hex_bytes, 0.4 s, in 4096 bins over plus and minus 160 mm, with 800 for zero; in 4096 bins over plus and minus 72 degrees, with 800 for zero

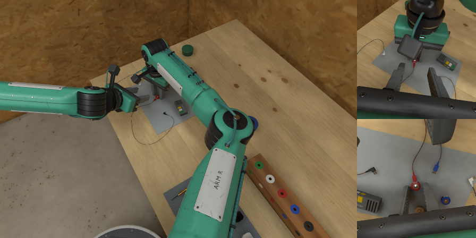R -97 710 546, -5 100 -8, -80 0 60, 26. L -148 619 478, 47 63 61, 79 0 -61, 45. Camera 725, -2 86 52, 100 2 0

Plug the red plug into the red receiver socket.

8157E66AE800800800B2680080180080080080097D
